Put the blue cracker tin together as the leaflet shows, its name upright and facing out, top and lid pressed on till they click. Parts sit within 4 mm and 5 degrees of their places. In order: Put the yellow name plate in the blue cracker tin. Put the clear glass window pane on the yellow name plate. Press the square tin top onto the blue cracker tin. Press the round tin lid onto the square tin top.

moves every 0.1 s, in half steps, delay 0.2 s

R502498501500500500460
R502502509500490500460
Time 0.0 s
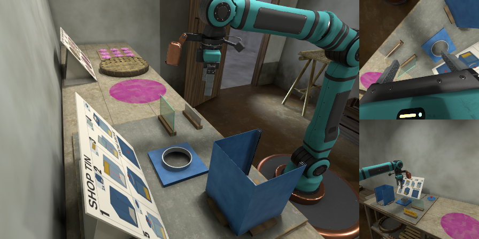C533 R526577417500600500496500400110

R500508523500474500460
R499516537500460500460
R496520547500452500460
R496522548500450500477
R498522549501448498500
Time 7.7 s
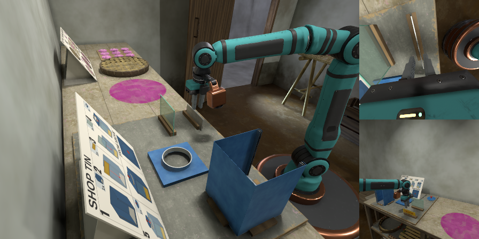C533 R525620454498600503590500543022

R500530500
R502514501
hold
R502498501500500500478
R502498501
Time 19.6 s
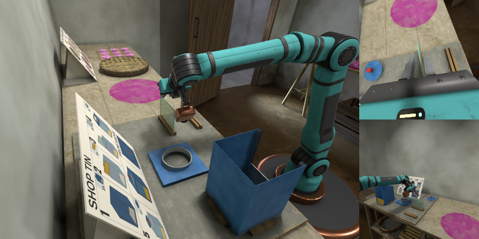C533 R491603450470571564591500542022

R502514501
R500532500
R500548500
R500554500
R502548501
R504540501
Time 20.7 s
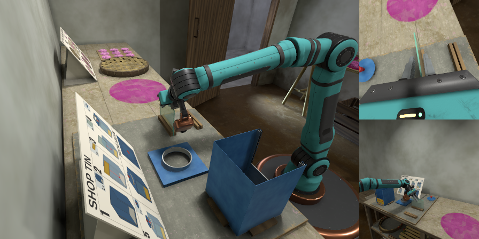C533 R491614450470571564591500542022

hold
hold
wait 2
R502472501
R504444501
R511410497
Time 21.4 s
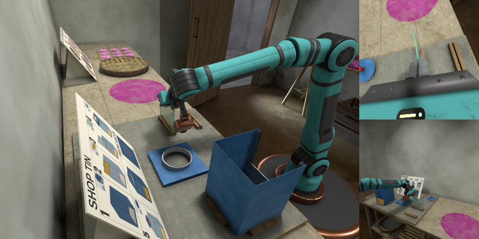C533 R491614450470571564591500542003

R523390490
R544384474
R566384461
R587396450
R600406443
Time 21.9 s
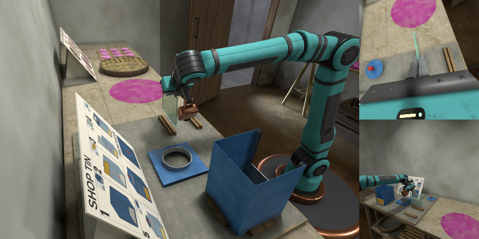C533 R494597448470571564590500543003

R608420435
R613430432
R616438427
R619444426
R618450421
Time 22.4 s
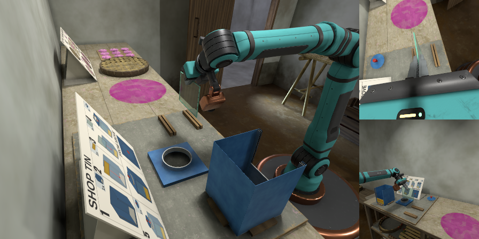C533 R514581436470570564590500543003

R617456417
R614460412
R611462407
R608466402
R605470397
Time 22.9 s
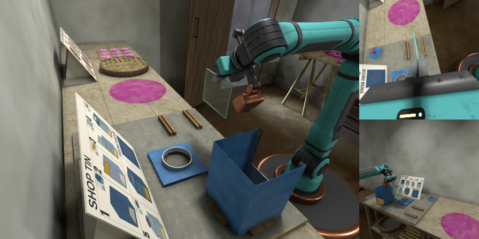C533 R537571420469570564590500543003

R599472391
R594474386
R585478380
R578480376
R567482371
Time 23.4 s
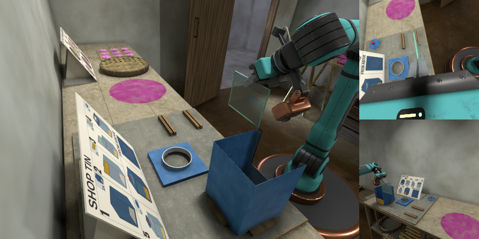C533 R556566400470570564590500543003

R559484371
R546486378
R537490390
R525492411
R518496430
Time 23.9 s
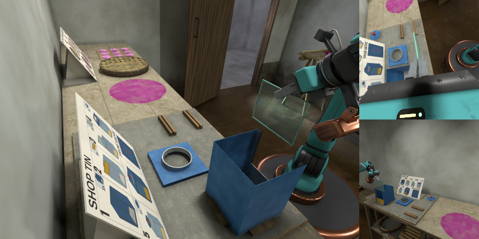C533 R569563375470571564590500543003

R511496457
hold
hold
hold
hold
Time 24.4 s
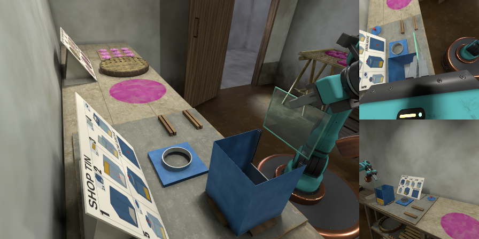C533 R572562364470571564591500542003

R500498500
R496500499
R492500498
R491500496
R491500496
R491500496
R492502498500502500500
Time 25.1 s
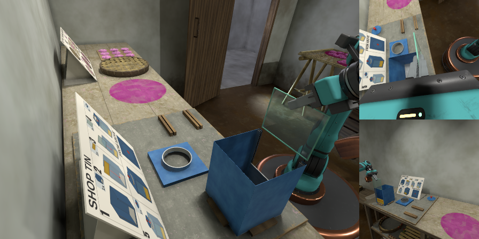C533 R570563363470571564591500542003

R496504499
R500506500
R502508501
R503508503
R503510503
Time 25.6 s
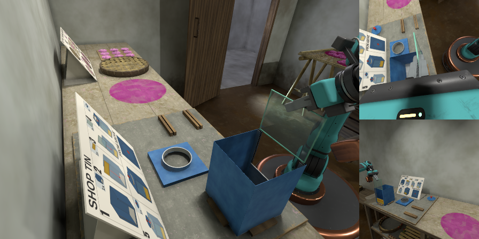C533 R569564362471571564591500542003

hold
hold
R502500501
hold
hold
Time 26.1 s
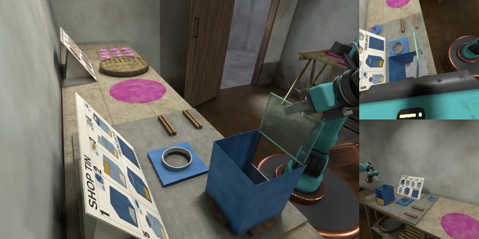C533 R569566362471571564591500542003

R503518503
R503540503
R503568503
R501586502
R502598501
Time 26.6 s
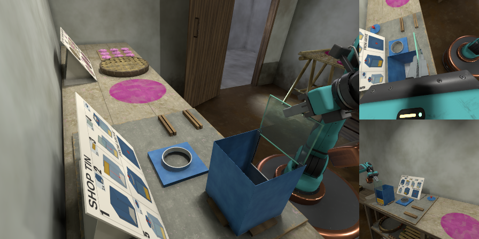C533 R569568362471571564591500542003

R502600501
R504592501
R504578501
R503560503
R501544502498500499519
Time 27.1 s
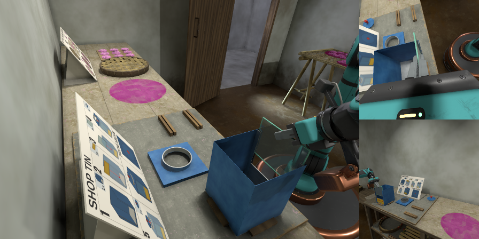C533 R569587362471570565591500542003

R501526502
hold
hold
hold
hold
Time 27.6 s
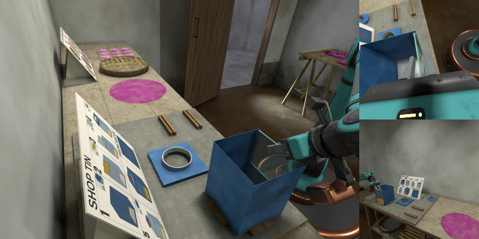C533 R569596362471571564591500541022

R502472501498500499500
R501446502494502498500
R500424508485512494500
R494420517473520491540
R484428529466528489540
R475438541462530488540
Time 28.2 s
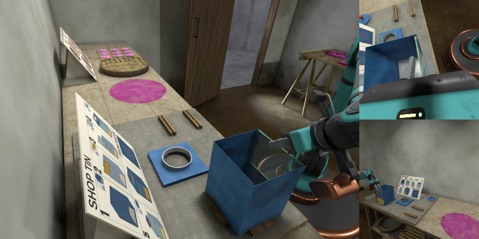C533 R569590362472573563591500540022

R466452549459530489540
R459464555459530491538
R454478558458530493500
R449490561458532495500
R447502561457532497500
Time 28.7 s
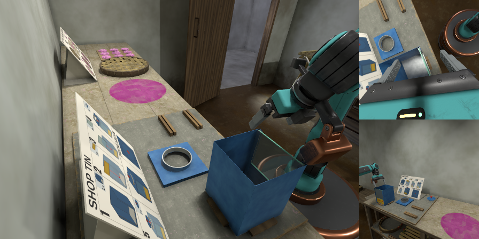C533 R563579369490588546598500522110

R445512560457530499500
R444520556456530501500
R445528554456530501500
R444534549458530503500
R444540547457530505500
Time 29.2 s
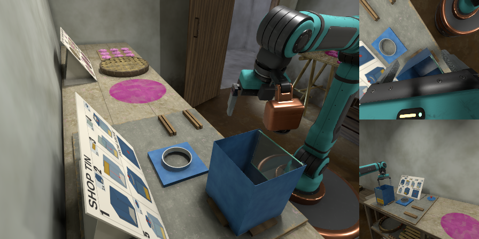C533 R553580380500598520600500501110

R445544545459530508500
R445548544458532510500
R446552540460532512500
R445554535459532514500
R446558533459530516500
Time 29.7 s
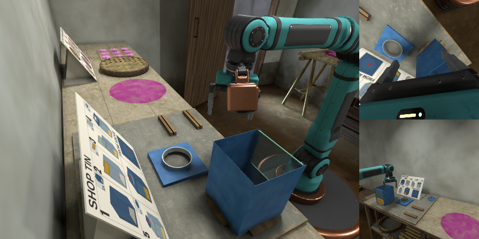C533 R541588389499600491598499480110

R445560529461530517500
R445562527460530518500
R446564523461532521500
R447566519463532523500
R448568517465532524500
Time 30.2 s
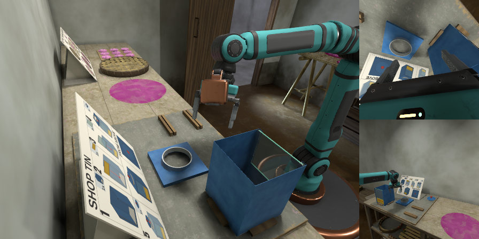C533 R530600395486593466592499460110

R447568511465530524500
R447570507464530526500
R447570498466530528500
R448568493470530529500
R454560488477526525500
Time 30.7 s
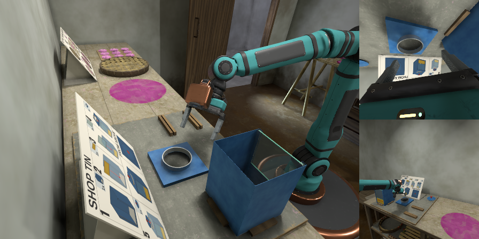C533 R519613398464578449581499442110

R463550484485518517500
R476534488491510510500
hold
hold
hold
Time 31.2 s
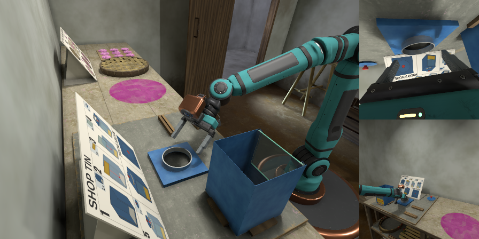C533 R510625396446563445571500430110

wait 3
R502496499
hold
R501496498
hold
hold
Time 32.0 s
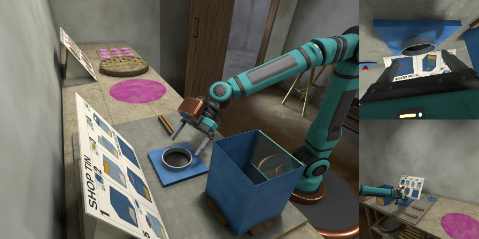C533 R509625395445562445571500429110

R494510492
R484522483
R476536475
R471540470
R474536473
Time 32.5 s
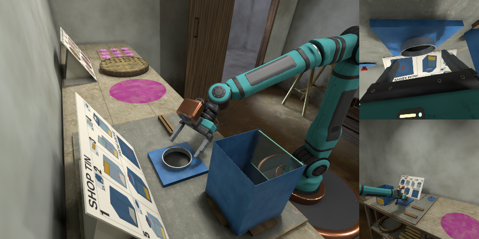C533 R508627393445562445571500429110

R479528478
R487518486
hold
hold
R502498501500500500460
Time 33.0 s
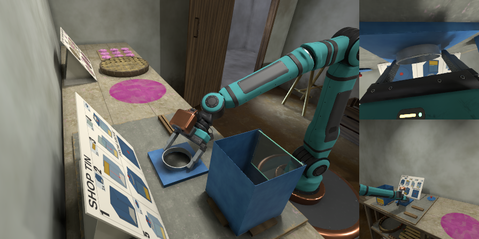C533 R503634389445562445571500429110

R502498501500500500460
R502498501500500500460
R501498502500500500490
R501498502500500500490
R501498502500500500490
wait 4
R502470501
R504438501
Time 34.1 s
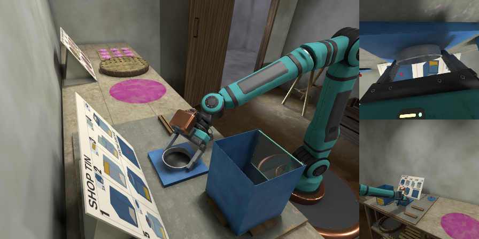C533 R503634389445562445571500429108

R507398504
R515370506
R523356508
R531350508
R540348504
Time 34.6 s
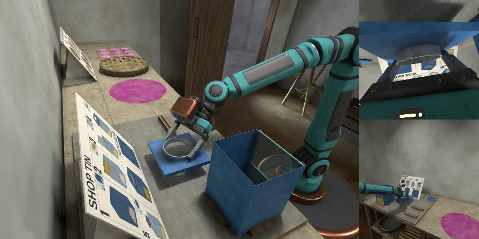C533 R504620389445563445571500429108

R548350500
R559356489
R568362478
R579372461
R586386446
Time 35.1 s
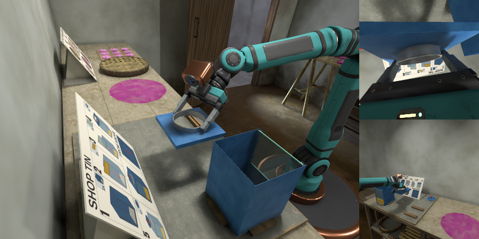C533 R512591389445563445571500429108

R593406427
R597426412
R599450398
R599470390
R598496387
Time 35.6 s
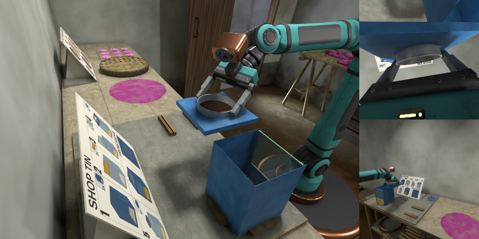C533 R529572376445563445570500429108

R593516388
R584536402
R570552421
R551556447
R532554471
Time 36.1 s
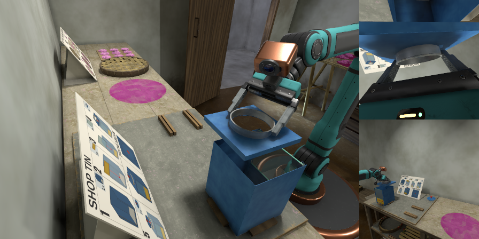C533 R547574355444563445570500429108

R516536488
R507520498
hold
hold
hold
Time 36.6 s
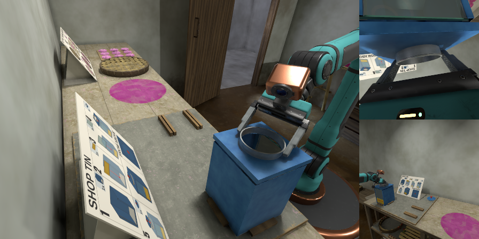C533 R552582350445562445571500429108

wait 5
R501498502
R501502504
R501506504
R501508502
R501508502
R502508501
R504508501
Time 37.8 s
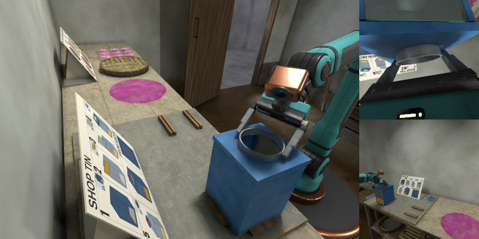C533 R552583350445562445571500429108

R504508501
R503508503
R501504502
hold
hold
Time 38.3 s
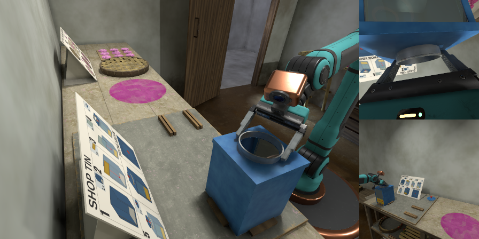C533 R552586350445562445571500429108

hold
R504502501
R504508501
R502514501
R500520500
R500522500
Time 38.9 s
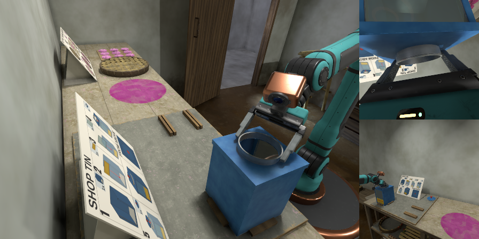C533 R552587350445562445571500429108

R498528499
hold
hold
R500512500
R502500501
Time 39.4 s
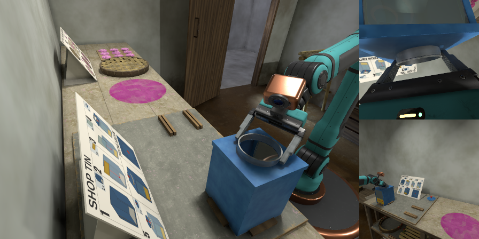C533 R552588350444560444571500429108

R502496501
R501494502
R501492502
hold
hold
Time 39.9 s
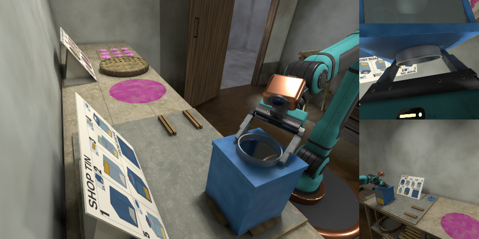C533 R552588350444562444571500429108

hold
hold
R503496503
hold
hold
hold
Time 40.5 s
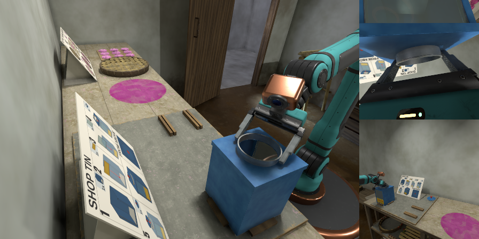C533 R552588350445562445571500429107

hold
R501496502500500500500
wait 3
R504496501500500500510
hold
R505496503
R513482512
R526462526
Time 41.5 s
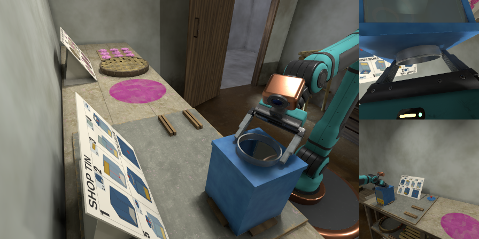C533 R552588350445562444571500429110

R531446541
R527440555
R504446571500502500500
R479452588500504500460
R449466600500508500460
